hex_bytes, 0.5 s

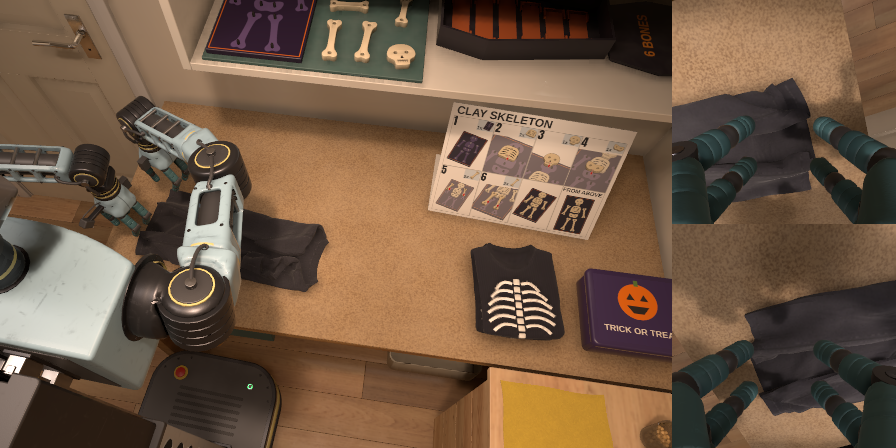R -414 1029 688, 0 100 -1, 88 -1 -48, 44, tips 19 -30 131, 19 30 131, -19 30 131, -19 -30 131. L -488 1028 563, 0 100 -1, -88 1 48, 43, tips 18 30 131, 19 -29 131, -19 -30 131, -19 30 131. Base. Camera 1164, 0 88 47, 100 0 0

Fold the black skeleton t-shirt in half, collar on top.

7D17028018058105A39A98008008008008008008008008008008008007E475C8017F17F259A9CA800800800800800800800800800800800800800800800
